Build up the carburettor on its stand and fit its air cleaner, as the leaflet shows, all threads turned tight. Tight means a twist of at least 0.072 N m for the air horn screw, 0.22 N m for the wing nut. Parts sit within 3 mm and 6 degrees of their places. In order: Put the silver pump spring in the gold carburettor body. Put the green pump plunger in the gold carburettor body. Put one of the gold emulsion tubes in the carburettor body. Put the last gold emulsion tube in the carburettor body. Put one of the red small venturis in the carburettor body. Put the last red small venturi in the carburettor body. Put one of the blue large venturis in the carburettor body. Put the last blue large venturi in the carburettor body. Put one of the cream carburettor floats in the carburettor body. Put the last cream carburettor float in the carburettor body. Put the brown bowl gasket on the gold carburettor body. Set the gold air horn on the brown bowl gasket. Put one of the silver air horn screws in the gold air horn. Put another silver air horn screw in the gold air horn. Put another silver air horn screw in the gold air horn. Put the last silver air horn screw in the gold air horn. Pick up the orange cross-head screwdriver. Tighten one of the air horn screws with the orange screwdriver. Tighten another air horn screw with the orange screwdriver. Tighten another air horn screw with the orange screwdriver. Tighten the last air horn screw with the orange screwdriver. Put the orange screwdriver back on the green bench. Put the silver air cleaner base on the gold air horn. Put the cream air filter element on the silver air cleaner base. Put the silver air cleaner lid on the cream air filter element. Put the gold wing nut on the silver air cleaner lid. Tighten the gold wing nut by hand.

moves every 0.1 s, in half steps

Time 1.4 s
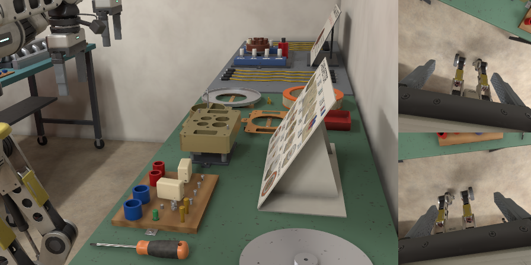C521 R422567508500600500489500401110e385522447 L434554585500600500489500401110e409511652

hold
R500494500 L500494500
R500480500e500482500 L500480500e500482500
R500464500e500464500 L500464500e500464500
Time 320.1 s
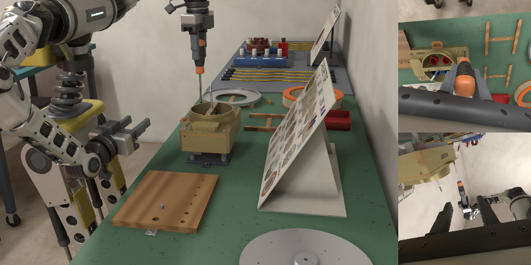C521 R456593524548484586413501549048e399544446 L497567580500600499561501579029e487494650

L500506503503618500500
L500506503503618500500
L500506503502620501500
L500506503502618501500e509522505
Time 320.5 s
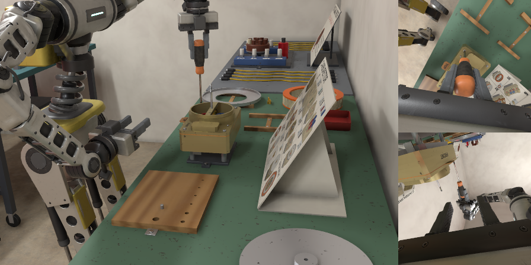C521 R457593524548484586413501549048e399544446 L497567580500600499600500503029e490500651

L500506503500618500500
L500506503501618498500
L502506501503618500500e508518499
L502506501503618500500
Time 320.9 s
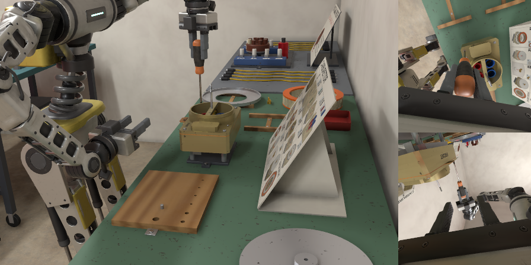C521 R456593524548484586413501549048e399544446 L497567580500600500565500424029e491504652

L502506501503618500500
L502506501500618500500e506518502
L503506503500618500500
L502506501501620498500
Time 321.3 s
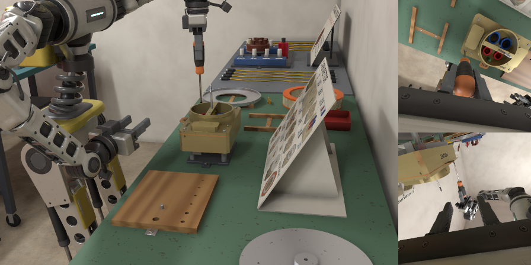C521 R456593524548484586413501549048e399544446 L497567580500600499482499402029e493507652

L502506501501618498500e506516499
L502506501501610498500
L502506501500570500500
hold
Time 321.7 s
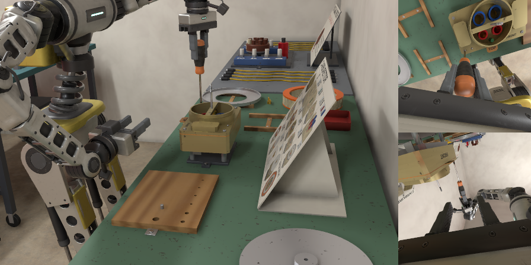C521 R457593524548484586413501549048e399544446 L497567580500600499427500431029e494510652

hold
hold
L502498501
L502492501501494498500
L500490500501452498500
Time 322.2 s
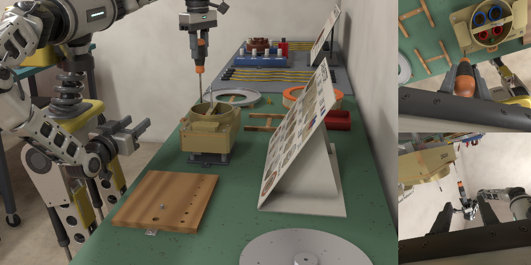C521 R457593524548484586413501549048e399544446 L497566580501600500432500426029e494510652

L500494500500408500500e494480498
L500498500500388500500
L500498500500384500500
L500500500499384502500e493482502
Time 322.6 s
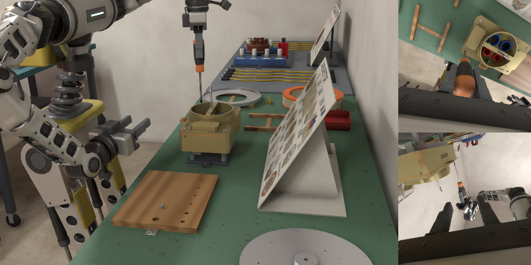C521 R457593524548484586413501549048e399544446 L497566580500600500510500401029e493507652

L502500501499384502500
L500498500500384500500
L500500500500384500500e493480496
L500500500500384500500
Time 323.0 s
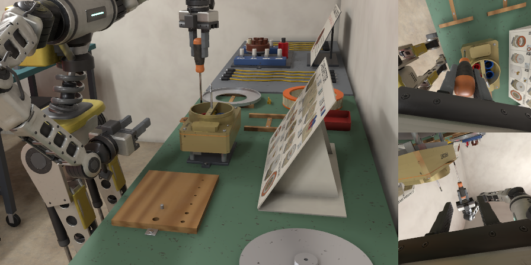C521 R457593524548484586413501549048e399544446 L497566580500600500584500445029e491502652

L499500502500384500500
L499500502500384500500e490476497
L500500500501384498500
L498498499501384498500
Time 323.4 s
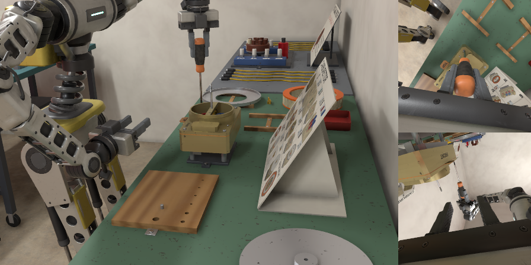C521 R457593524548484586413501549048e399544446 L497566580500600500595500530029e489497651

L498500499500384500500e488476495
L500500500500384500500
L500498500500384500500
L500498500498384499500e484472492
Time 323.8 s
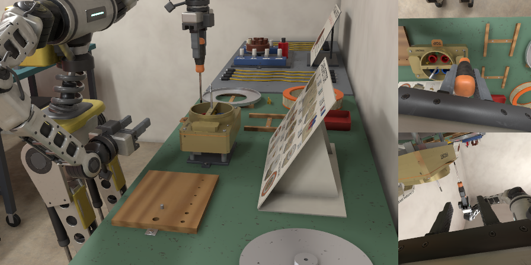C521 R457593524548484586413501549048e399544446 L497566580500600500536500593029e487493649

L500500500500384500500
L498500499500384500500
L501500498500384500500e481468485
L500500500500384500500
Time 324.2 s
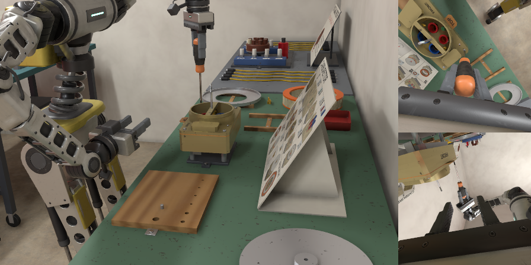C521 R457593524548484586413501549048e399544446 L497566580500600500451500587029e483486646

L500498500500392500500e492486494
L500500500500434500500
L500504500500478500500
L500510500
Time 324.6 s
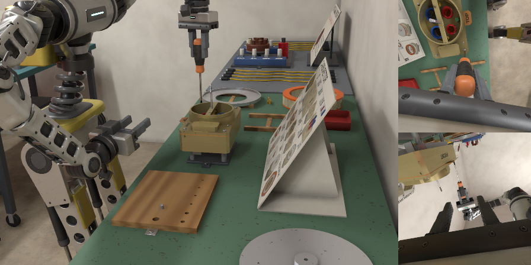C521 R457593524548484586413501549048e399544446 L497566580500600500420500560029e482484645

L500514500500500500500
hold
hold
L500508503500540500500
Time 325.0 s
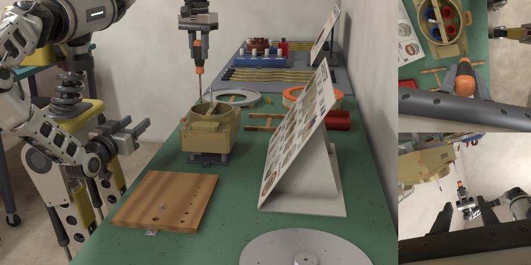C521 R456593524548484586413501549048e399544446 L497567580500600499422500563029e482484645

L500508503500578500500
L500508503502590501500
L499508502503592500500
L499508502501594498500
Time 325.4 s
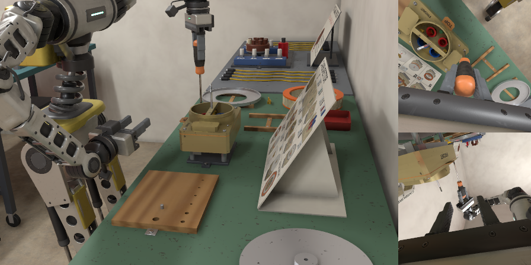C521 R456593524548484586413501549048e399544446 L497567580500600500479500598029e485489648

L500508503502594501500
L502508504502592501500
L500508503502592501500e509520505
L500508503501594498500e507518504
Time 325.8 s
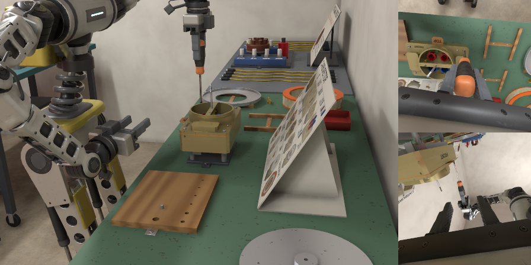C521 R456594524548484586413501549048e399544446 L497567580500600499547501588029e488494650

L500508503501594498500e509520505
L500508503502594501500e511520506
L500508503503594500500e510520503
L500508503503596500500e510520503
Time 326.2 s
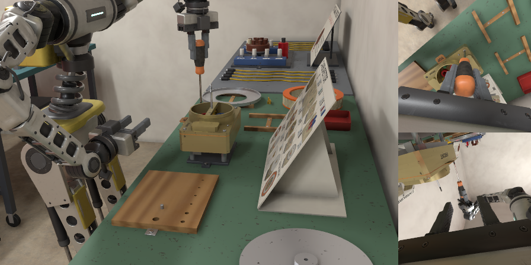C521 R456593524548484586413501549048e399544446 L497567580500600499592500539029e489498651

L502508504503592500500e509520502
L502508504502570501500e507516501
L500500500500500500500
L500500500
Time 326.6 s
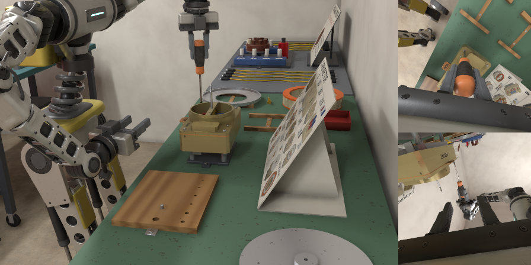C521 R457593524548484586413501549048e399544446 L497567580500600499599500515029e490500651

hold
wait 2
L500498500
L500490500
L500480500
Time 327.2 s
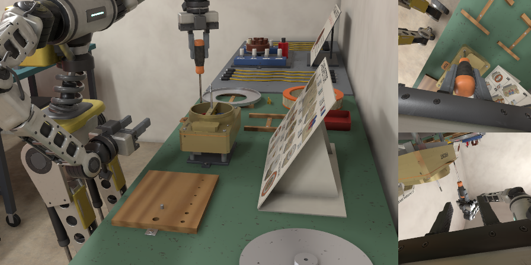C521 R457593524548484586413501549048e399544446 L497566580500600499599500515029e490500651

L500474500
L500468500500498500500
L498462496500484500500
L492462488501468498500
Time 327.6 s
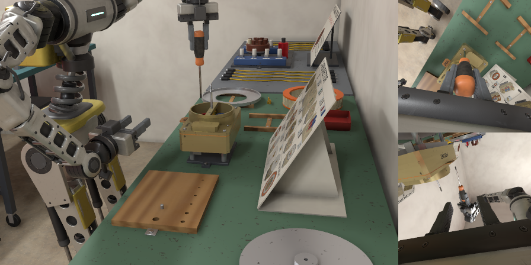C521 R457593524548484586413501549048e399544446 L497559580500600499598500521029e489497651

L473490467503462500500
L455522445500460500500e504476441
L448538434500460500500e506480430
L448540434500460500500e505486424
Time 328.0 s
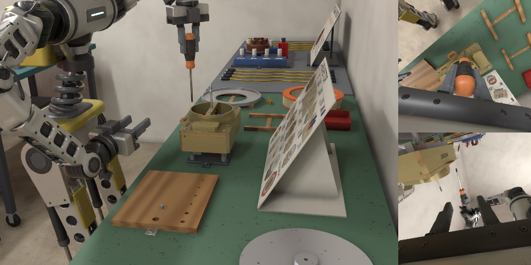C521 R457593524548484586413501549048e399544446 L489561569500600501587499549029e489492640

L447542436499460502500e502490422
L447540436497460500500
L447540436500460500500
L447540436500462500500
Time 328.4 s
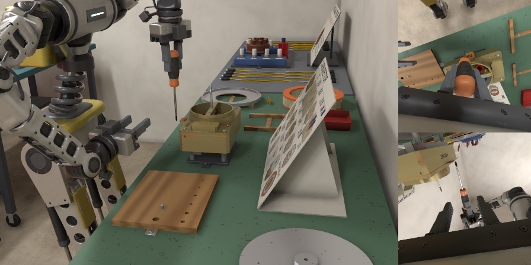C521 R457593524548484586413501549048e399544446 L477571555500600501569500573029e489490621

L450538435500462500500
L451536439498462499500
L460530451497476500500
L471520466
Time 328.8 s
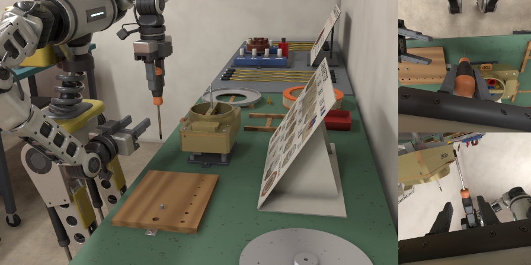C521 R457593524548484586413501549048e399544446 L467579541500600500549500587029e485491603

L486510483
L497502495500500500500
L500500500
hold
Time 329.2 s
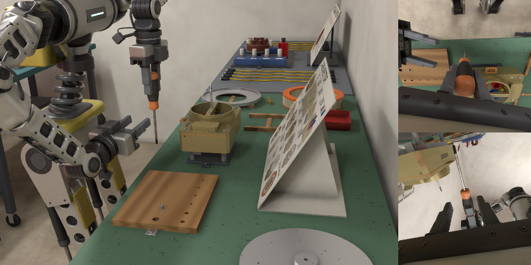C521 R457593524548484586413501549048e399544446 L465580539500600500548500588029e485492600

R502500501501500498500
R507494514511500493500
R514486524522500489500
R519482534524500486500
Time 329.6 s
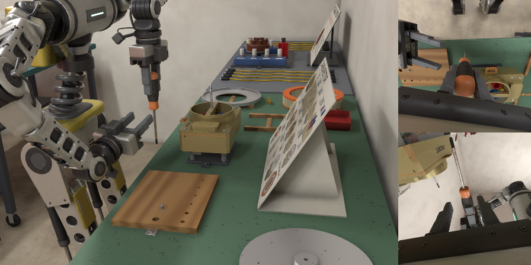C521 R459591528546472584413501549048e404548447 L465580539500600500548500588029e485492600

R522480539520500488500
R524480540512500495500
R522482539504500498500
R519484536
